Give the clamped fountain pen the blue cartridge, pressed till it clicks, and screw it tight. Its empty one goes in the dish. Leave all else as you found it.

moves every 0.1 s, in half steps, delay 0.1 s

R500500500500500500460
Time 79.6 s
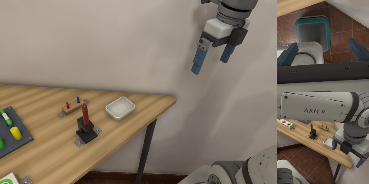C543 R557575360500600499583500555110e561497269

R486500496500510500460
R467502491502524501460
R440502484502542501467
R413504475499562502500
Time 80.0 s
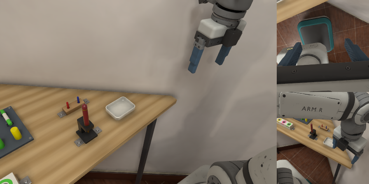C543 R550575358501600500592499540083e563497268

R396504471499576502500
R392504470499580502500
R392504470499580502500
R392506472499578504500
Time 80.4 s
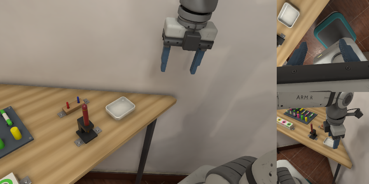C543 R530576353501600500600499491068e567497269

R390506471499578504500
R390504469499580504500
R390504469499580502500
R390506469498580501500
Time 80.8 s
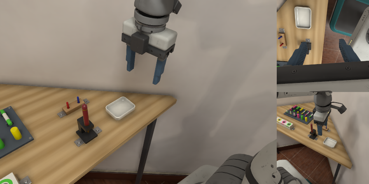C543 R504577346501600501573500431068e566496280

R390506471497580503500
R392508472499580504500
R398520471499578502500
R410542474499576502500
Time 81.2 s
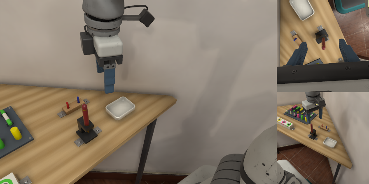C543 R481580340501600500522500403068e555496289

R432562482499572502500
R459574489499566502500
R481568495499548502500
R494552498499526502500
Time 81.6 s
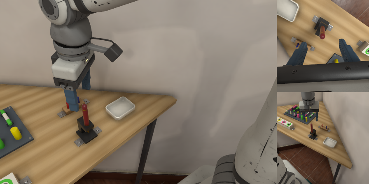C543 R472592337501600500479500402068e547497293

R500528500
hold
hold
hold
R500500500
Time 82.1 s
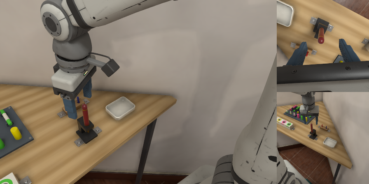C543 R471598337500600500472500404068e544497295

R500502500500500500460
R504512501498502499460
R506522502499504498460
R508532500501504498461
R508536500
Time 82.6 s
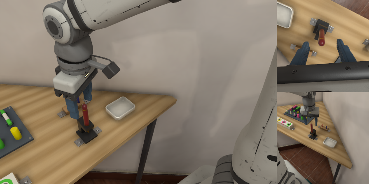C543 R472600337501600499471500404054e543497296

R508530500500502500500
R506520502
R502508501
hold
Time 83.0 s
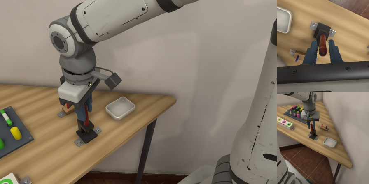C543 R473606337501600500469500405024e541498297

R501500498500500500483
hold
hold
hold
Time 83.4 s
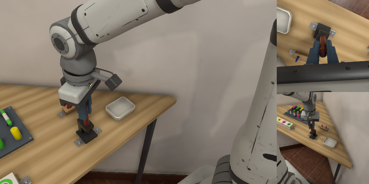C543 R473607337501600500469500405014e541498297

hold
R500500500500472500500
R500500500500426500500
R500500500500398500500
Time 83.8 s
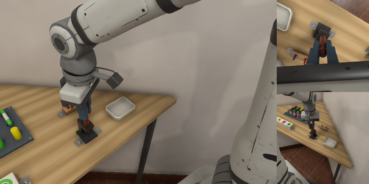C543 R473607337501600500494500400013e541498297

R500500500500390500500
R500498500500388500500
R500498500500388500500
R500498500500388500500
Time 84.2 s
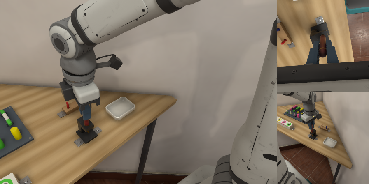C543 R474607337501600500562499421013e541498297

R500498500500388500500
R500498500500388500500
R500498500500388500500
R500498500500388500500
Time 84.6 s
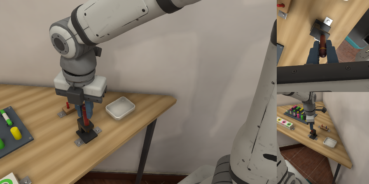C543 R474607337501600500600499493013e541498297

R500498500500388500500
R500498500500388500500
R500498500500388500500
R500498500500388500500
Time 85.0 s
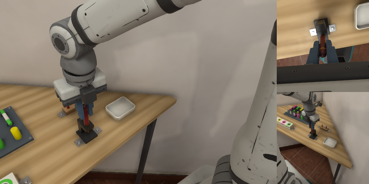C543 R474607337501600500572499569013e541498297

R500498500500388500500
R500498500500388500500
R500498500500388500500
R500498500500388500500
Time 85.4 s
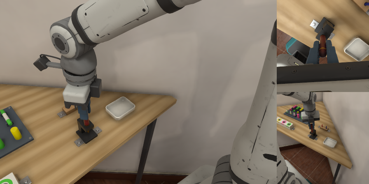C543 R474607337501600500487500599013e541498297

R500498500500390500500
R500498500500390500500
R500498500500388500500
R500498500500388500500
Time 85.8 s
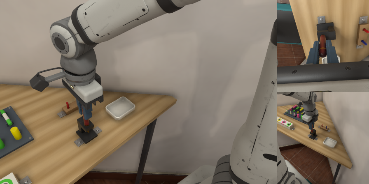C543 R474607337501600500424501565013e541498297

R500498500500388500500
R500496500500388500500
R500496500500388500500
R500496500500388500500
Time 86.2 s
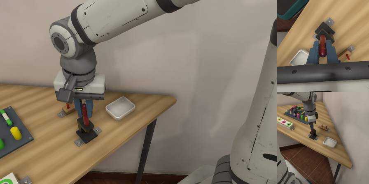C543 R474607337501600499401501488013e541498297

R500494500500388500500
R500494500500416500500
R500494500500462500500
hold
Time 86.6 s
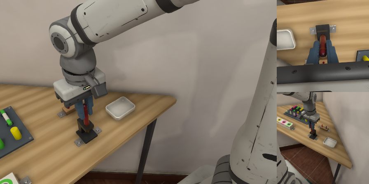C543 R473607337501600500431501428013e541498297

hold
R500496500502500501510
R500496500502502501506
R502498499500502500500
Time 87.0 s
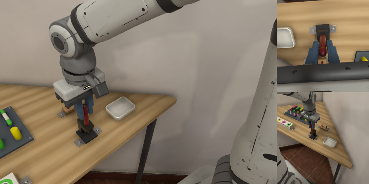C543 R473606337501600500431501427021e541498297

R502502501498510499500
R500502500500550500500
R500502500500594500500
R501500498500614500500
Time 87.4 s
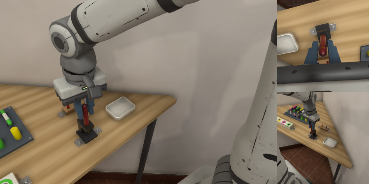C543 R473606337501600500410501457019e541498297

R500500500500618500500
R500500500500620500500
R500500500500620500500
R502500501500620500500
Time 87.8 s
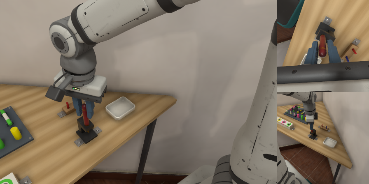C543 R473606337501600500410501543019e541498297

R500500500500618500500
R500500500500618500500
R500500500500620500500
R500500500500620500500
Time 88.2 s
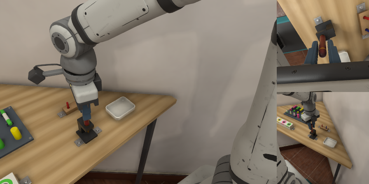C543 R474606337501600500476500597019e541498297

R500498500500620500500
R500498500500618500500
R500500500500618500500
R500500500500620500500
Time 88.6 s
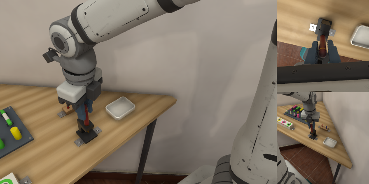C543 R474606337501600500551499586019e541498297

R500500500500620500500
R501500498499618502500
R500500500499618502500
R500498500500620500500
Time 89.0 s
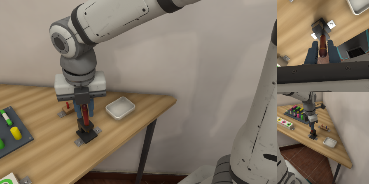C543 R473606337501600500599499515019e541498297

R500500500500612500488
R500500500500574500500
R502500501500532500500
hold
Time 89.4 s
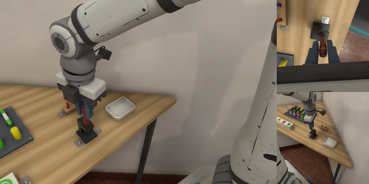C543 R474606337501600500586499450014e541498297

R500500500500492500500
R500500500500450500500
R500500500500406500500
R500500500500384500500
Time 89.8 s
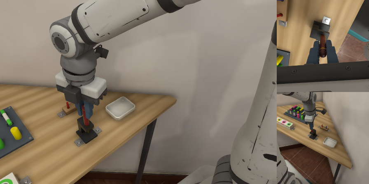C543 R474606337501600500596499472013e541498297

R500500500500380500500
R500500500500380500500
R500500500500380500500
R500500500501380498500
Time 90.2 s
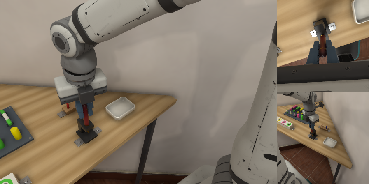C543 R474606337500600500582500557013e541498297

R500500500501380498500
R500500500500380500500
R502500501500380500500
R500500500500378500500
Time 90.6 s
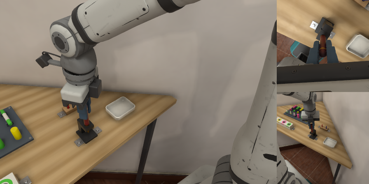C543 R473606337501600499507501600013e541498297

R500500500500378500500
R500500500502380501500
R500498500502380501500
R500498500500380500500
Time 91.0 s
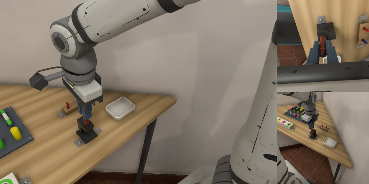C543 R474606337501600500426501567013e541498297

R500498500500380500500
R500496500502380501500
R500496500502380501500
R499496502500380500500
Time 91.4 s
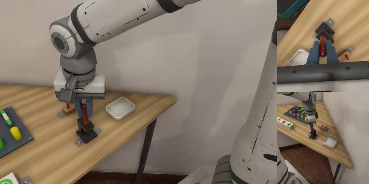C543 R474606337501600500401501484013e541498297

R499494502500388500500
R500494500500428500500
hold
hold
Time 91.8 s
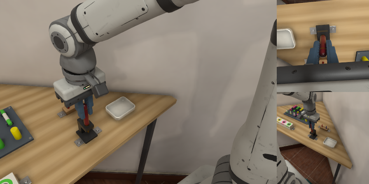C543 R474606337502600499431501427013e541498297

hold
R500496500501500502510
R500498500501500502506
R500498500500502500500
R500502500499510498500
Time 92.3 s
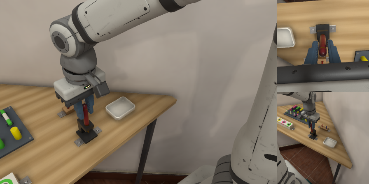C543 R474606337500600500431500428023e541498297

R500502500500550500500
R500502500500594500500
R502500501500616500500
R500500500500618500500
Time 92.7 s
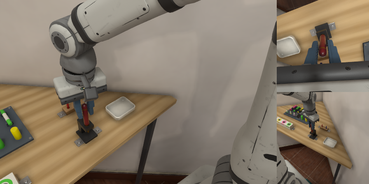C543 R473606337501600500410501457019e541498297

R500500500500618500500
R500500500500620500500
R500500500500620500500
R501498498500620500500
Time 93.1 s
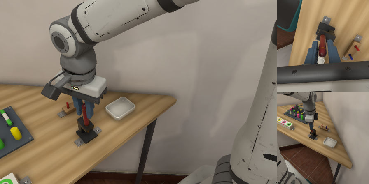C543 R473606337501600500410501543019e541498297

R501500498500620500500
R500500500500618500500
R500500500500618500500
R500500500500620500500
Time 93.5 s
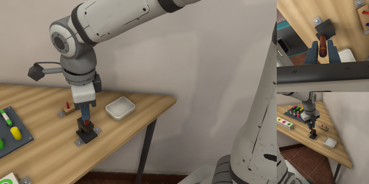C543 R473606337501600500487500599019e541498297

R500500500500620500500
R502500501500618500500
R502498501500618500500
R500498500500620500500
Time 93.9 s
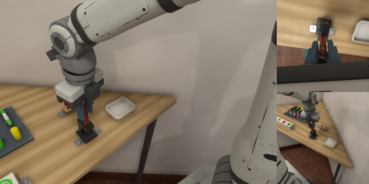C543 R474606337501600500560499580019e541498297

R498500499499620502500
R500500500499618502500
R502500501500618500500
R500500500500612500488
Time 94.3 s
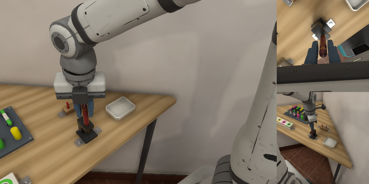C543 R474606337501600500600499504019e541498297

R498500499500574500500
R500498500500532500500
hold
R500500500500492500500
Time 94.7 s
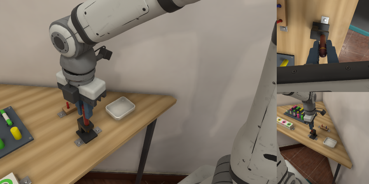C543 R474606337501600500586499449014e541498297

R500500500500450500500
R500498500500406500500
R500498500500384500500
R500498500500380500500
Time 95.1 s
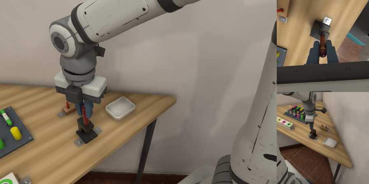C543 R474606337501600500600499494014e541498297

R500498500500380500500
R500498500500380500500
R500498500500380500500
R500498500500380500500
